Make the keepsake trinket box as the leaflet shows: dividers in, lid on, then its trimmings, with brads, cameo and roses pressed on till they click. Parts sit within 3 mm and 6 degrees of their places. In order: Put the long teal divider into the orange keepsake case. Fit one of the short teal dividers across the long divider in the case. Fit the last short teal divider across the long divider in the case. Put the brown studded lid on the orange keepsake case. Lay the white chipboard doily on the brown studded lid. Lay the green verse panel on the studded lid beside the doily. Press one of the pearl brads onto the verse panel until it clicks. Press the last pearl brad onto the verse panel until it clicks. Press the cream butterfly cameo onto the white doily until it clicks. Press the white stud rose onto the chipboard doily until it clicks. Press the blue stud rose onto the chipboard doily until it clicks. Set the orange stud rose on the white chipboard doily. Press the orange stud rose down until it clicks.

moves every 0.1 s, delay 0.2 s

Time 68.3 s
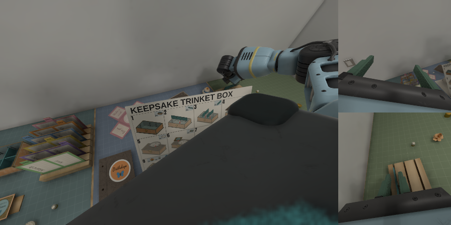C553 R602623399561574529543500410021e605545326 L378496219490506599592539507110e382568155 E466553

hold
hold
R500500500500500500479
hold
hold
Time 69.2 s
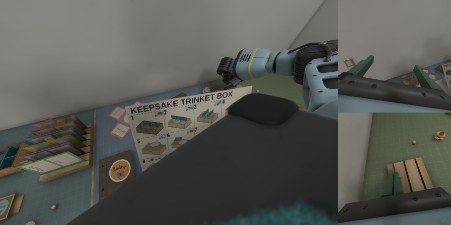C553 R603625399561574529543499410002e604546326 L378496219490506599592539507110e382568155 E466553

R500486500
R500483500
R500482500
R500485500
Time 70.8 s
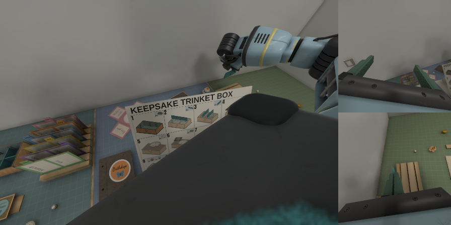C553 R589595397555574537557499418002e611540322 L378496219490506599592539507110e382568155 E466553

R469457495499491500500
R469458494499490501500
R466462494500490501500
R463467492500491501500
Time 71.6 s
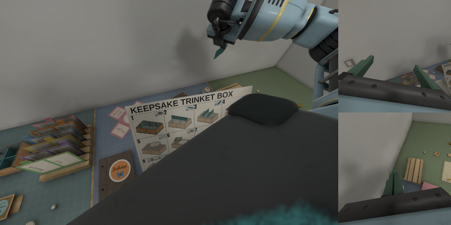C553 R559563390541575552579499438002e605530325 L378496219490506599592539507110e382568155 E466553

R454499473500484500500
R453501472500484500500
R454501473500484500500
R457500474500485500500e482490507
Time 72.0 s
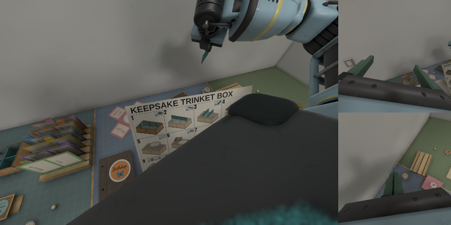C553 R539561379528575560591500458002e600526328 L378496219490506599592539507110e382568155 E466553

R464500478499487500500
R472500483499490500500
R484500491500494500500
R495500497
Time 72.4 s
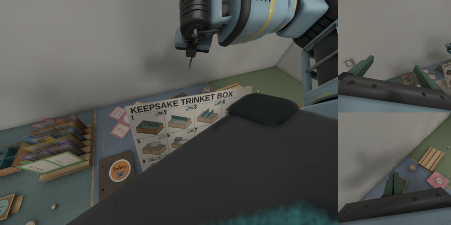C553 R522562368515575564597499478002e592523331 L378496219490506599592539507110e382568155 E466553

hold
hold
hold
B501502502
B502505504
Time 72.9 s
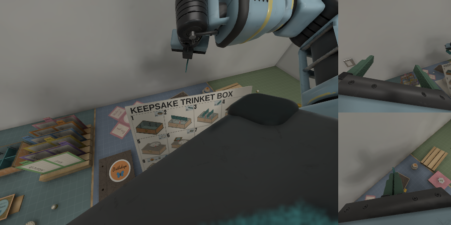C553 R520562366513575565598499481002e590522332 L378496219490506599592539507110e382568155 E466553

B503509507
B504513511
B505516514
B506519517
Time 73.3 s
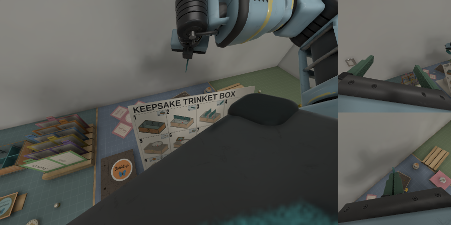C553 R520562366513575565598499481002e589522331 L378495219490506599592539507110e381568155 E466553

B506523519
B507526522
B508528524
B509530526
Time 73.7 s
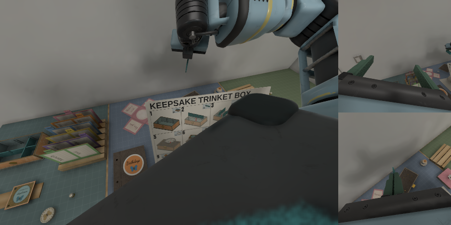C553 R520562366513575565598499481002e589522331 L378495219490506599592539507110e381568155 E466553

B510533528
B511535530
B511536531
B511537532
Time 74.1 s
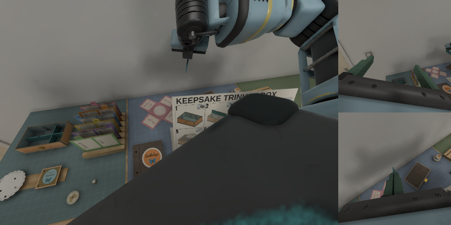C553 R520562366513575565598499481002e589522331 L378495219490506599592539507110e381568155 E466553

B511538533
B511539534
B511539533
B511539533
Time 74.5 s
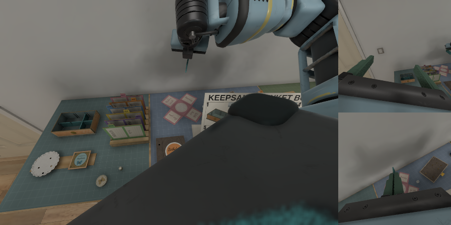C553 R520562366513575565598499481002e589522332 L378496219490506599592539507110e382568155 E466553

B511539533
B511538532
B511536531
B510534530
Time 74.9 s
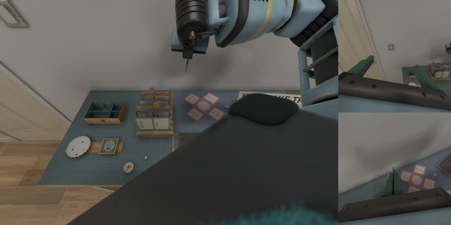C553 R520562366513575565598499481002e590522332 L378496219490506599592539507110e382568155 E466553

B510532528
B509530526
B508528524
B508526522
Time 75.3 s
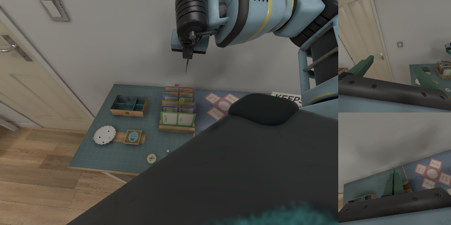C553 R520562366513575565598499481002e590522332 L378496219490506599592539507110e382568155 E466553

B507523519
B506519517
B505516514
B504512511
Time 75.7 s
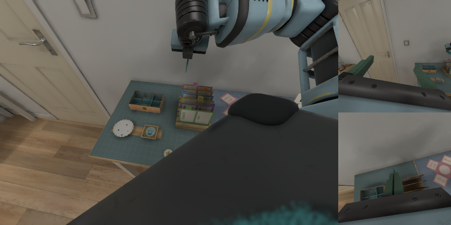C553 R520561367513575565598499481002e590522332 L378496219490506599592539507110e382568155 E466553

B502509507
B501505504
hold
hold
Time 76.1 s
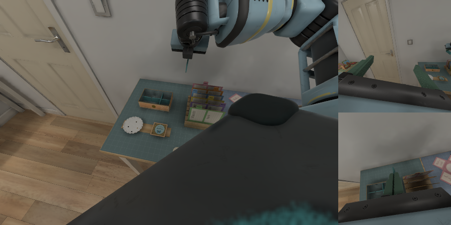C553 R520562366513575565598499481002e590522332 L378496219490506599592539507110e382568155 E466553

hold
hold
hold
R488499504
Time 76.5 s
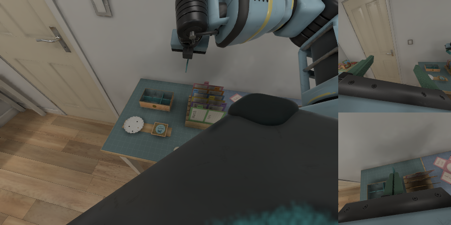C553 R520562366513575565598499481002e589522331 L378496219490506599592539507110e382568155 E466553

R475499510500499500500
R463500514501498500500
R458501515
R457506512502497500500
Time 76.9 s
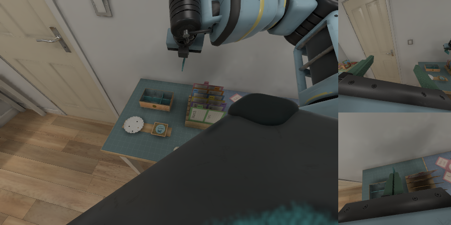C553 R514561369513575565598499481002e584522333 L378496219490506599592539507110e382568155 E466553

R459514508503496500500e464500506
R465526505502496500500
R472535502502497500500
R478544501501499500500
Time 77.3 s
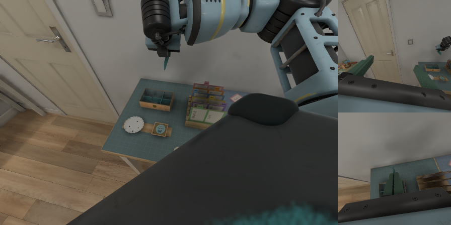C553 R496565374511573567599499485002e568521337 L378496219490506599592539507110e382568155 E466553

R482547502500501500500
R485549503500502500500e477522503
R485550503500503500500e475522501
R485548503500503500500e476525500
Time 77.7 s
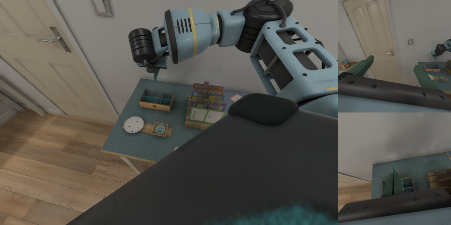C553 R486582375510572568599499486002e556529339 L378496219490506599592539507110e382568155 E466553

R486544503500503501500e477524498
R489540502499502500500e481522498
R491529502500501500500e485516497
R495518500500501500500
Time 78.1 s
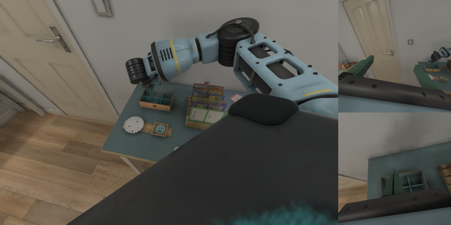C553 R480604376513573567598499482002e546540339 L378496220490506599592539507110e382568155 E466553

hold
hold
hold
R500500500
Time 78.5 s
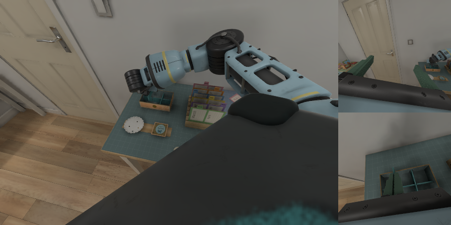C553 R477612377514573567598499480002e541544338 L377496220490506599592539507110e382569155 E466553

hold
R500501500
R501502500499500501500
R501504500
R501504500
R501505501
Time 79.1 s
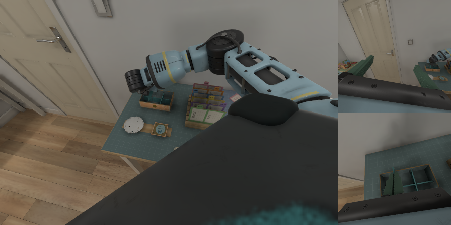C553 R477612376514573567598500480002e541545338 L377496220490506599592539507110e382569155 E466553

R500505501
R500505500
R500504500
R500504500
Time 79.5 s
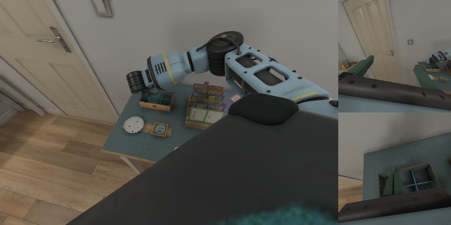C553 R477614377514573566598500480002e542546338 L377496220490506599592539507110e382569155 E466553

hold
hold
hold
hold
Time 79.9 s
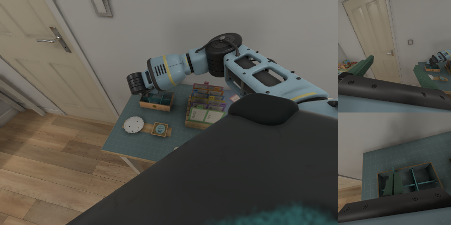C553 R477616377514573567598500480002e541547338 L377496220490506599592539507110e382569155 E466553

R500501499
R500502499
R500505500
R500508500
R500512500
R500514500
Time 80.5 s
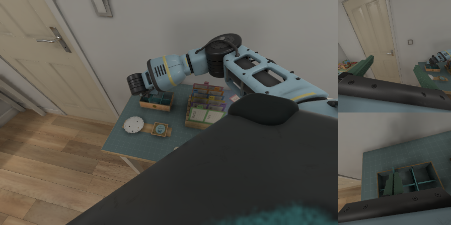C553 R477617377514573566598500480002e541547338 L377496220490506599592539507110e382569155 E466553

R500514500
R500514500
R500511500
R501508500
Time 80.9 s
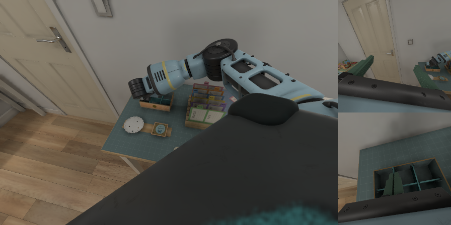C553 R477623376514573566598500480002e540551337 L377496220490506599592539507110e382569155 E466553

hold
R500501500
hold
hold
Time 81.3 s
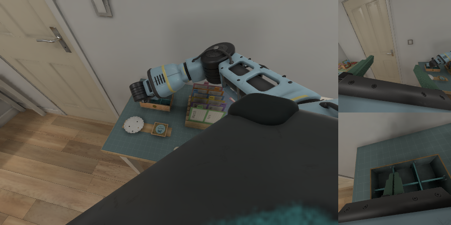C553 R477626377514573566598500480002e539553337 L377496220490506599592539507110e382569155 E466553

R500501500500500500513
hold
hold
hold
R500495500
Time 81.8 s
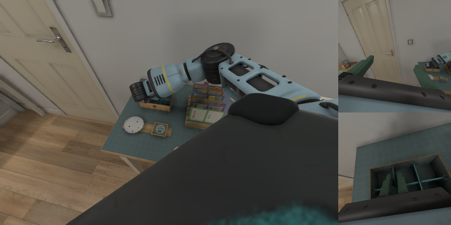C553 R477626376514574566598500480015e539553337 L377496220490506599592539507110e382569155 E466553

R500489500
R500482500
R500476500e503484503
R500473500
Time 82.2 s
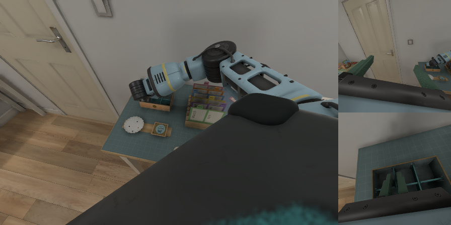C553 R477623376514573567598500480015e540552337 L377496220490506599592539507110e382569155 E466553

R500475500
R499481500
R500491500500501500500
hold
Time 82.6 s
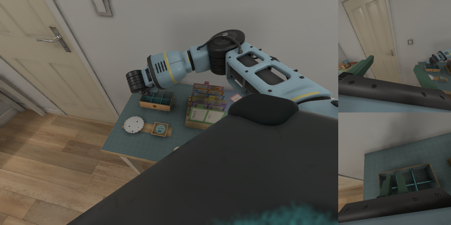C553 R477612376513573567598500480015e542545338 L378495219490506599592539507110e382568155 E466553

hold
R499488498500496500500
R499474496500492500500
R499461494500489500500
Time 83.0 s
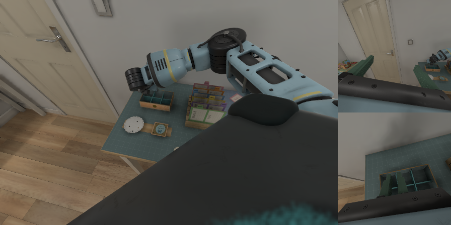C553 R477610376514573566598500480015e542544338 L378496219490506599592539507110e382568155 E466553

R499457492500488500505e519473501
R498455492500487500500
R498458492500488499521
R499467494500490499500
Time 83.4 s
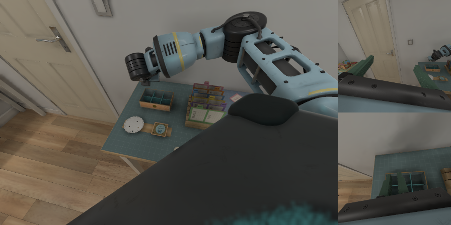C553 R477593373502573568600500497020e549535339 L378496219490506599592539507110e382568155 E466553

R499476495500492500529
R499485497500495500500
R500491498500497500538
R499494498500497500500
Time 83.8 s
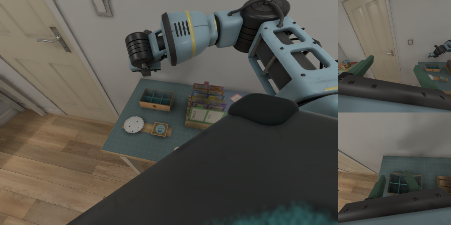C553 R476580370493573568599500511058e556528339 L378496219490506599592539507110e382568155 E466553

R499495498500496500528
R499496497500495500500
R499497495500493500507
R499498493500489500500e512496499
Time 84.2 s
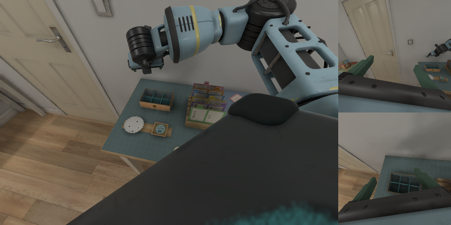C553 R476577369489573567599499517105e558526339 L378496219490506599592539507110e382568155 E466553

R498499491500486500500
R498499489499484500500
R498500489499484500500
R498500490500486500500
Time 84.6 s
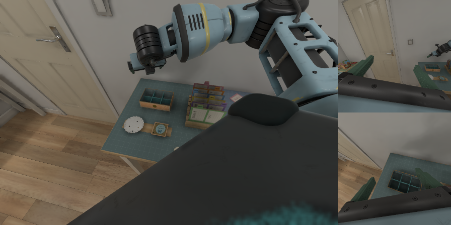C553 R475576366478573564594499534110e563525338 L378495219490506599592539507110e382568155 E466553

R498500492500489500500
R499500495500493500500
hold
hold
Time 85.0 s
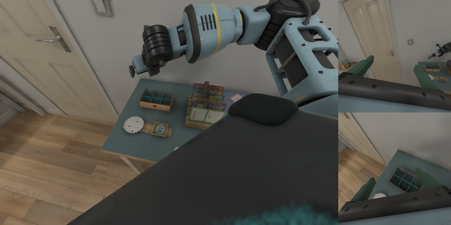C553 R475576362466574558586499551110e569526338 L378495219490506599592539507110e382568155 E466553

hold
B500499500
B499497498
B498495497
B497492495
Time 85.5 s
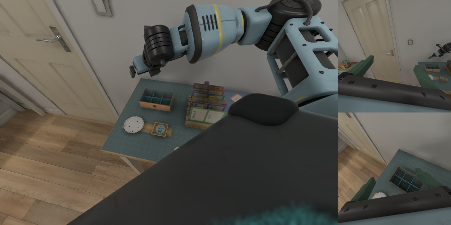C553 R475576362465574558585499552110e570526338 L378495219490506599592539507110e382568155 E466553

B495489494
B494487492
B493484490
B493481488
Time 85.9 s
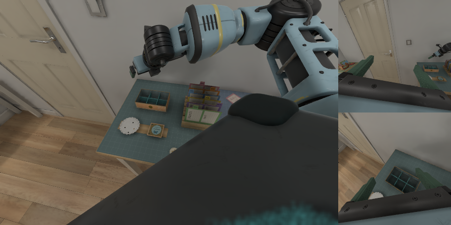C553 R475576362465574558585499552110e569526338 L378495219490506599592539507110e381568154 E466553

B492479487
B490477486
B489475485
B488473484
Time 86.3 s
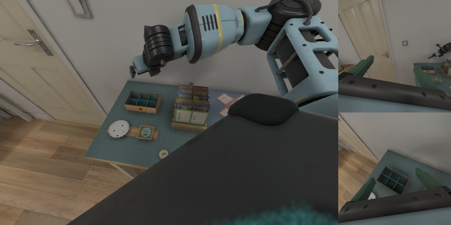C553 R475576362465574558585499552110e568526337 L378495219490506599592539507110e381568154 E466553

B488471482
B487469481
B486467480
B486466479
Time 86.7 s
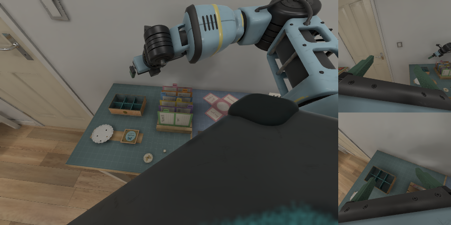C553 R475576362465574558585499552110e567526338 L378495219490506599592539507110e381568153 E466553

B485465478
B484464478
B484463478
B484462477
